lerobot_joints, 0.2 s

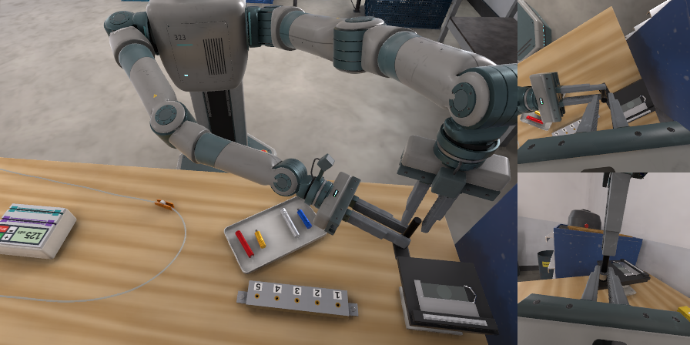R joints 78 -22 -78 40 -138 8 27, 792 441 102, 56 83 -11, 83 -56 0, 18. L joints 108 24 -95 21 93 -103 147, 794 443 161, 4 1 -100, 49 87 3, 23. Torso joints 496. Camera 1063 158 635, -65 1 -76, 5 100 -3
{"right_j1.pos": 77.6, "right_j2.pos": -21.8, "right_j3.pos": -77.8, "right_j4.pos": 39.6, "right_j5.pos": -137.9, "right_j6.pos": 8.4, "right_j7.pos": 27.4, "right_grip.pos": 14, "left_j1.pos": 107.7, "left_j2.pos": 24.3, "left_j3.pos": -94.9, "left_j4.pos": 21.1, "left_j5.pos": 93.0, "left_j6.pos": -103.0, "left_j7.pos": 147.4, "left_grip.pos": 18, "t1.pos": 496.1}

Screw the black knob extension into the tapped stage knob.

{"right_j1.pos": 77.5, "right_j2.pos": -21.9, "right_j3.pos": -77.5, "right_j4.pos": 39.4, "right_j5.pos": -138.4, "right_j6.pos": 8.3, "right_j7.pos": 27.3, "right_grip.pos": 0, "left_j1.pos": 107.7, "left_j2.pos": 25.4, "left_j3.pos": -94.2, "left_j4.pos": 23.7, "left_j5.pos": 92.3, "left_j6.pos": -102.8, "left_j7.pos": 156.8, "left_grip.pos": 8, "t1.pos": 496.2}
